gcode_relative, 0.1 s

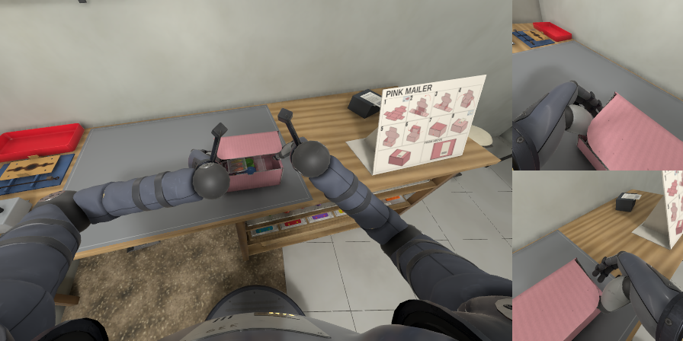R 533 -101 145, 43 48 -77, 65 -75 -11, 32, tips 15 22 124, 23 73 125, 6 67 125, -10 40 60, -21 39 54. L 530 103 141, 66 -33 -68, -41 -91 4, 2, tips 15 -38 124, 21 -57 126, 5 -52 125, -12 -54 121, -27 -51 109. Base. Head -3 52. Camera 126 -3 578, 62 -3 -78, -5 -100 0

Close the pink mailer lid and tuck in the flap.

T1 G91 G1 X-0.3 Y-9.8 Z3.4 A0.4 B1.4 C5.7 S61.2
T1 M100 (thumb) 0.1 1.8 0.3
T1 M100 (index) -0.1 -1.0 0.0
T2 G91 G1 X0.0 Y0.0 Z0.0 A0.0 B0.0 C0.0 S0.0
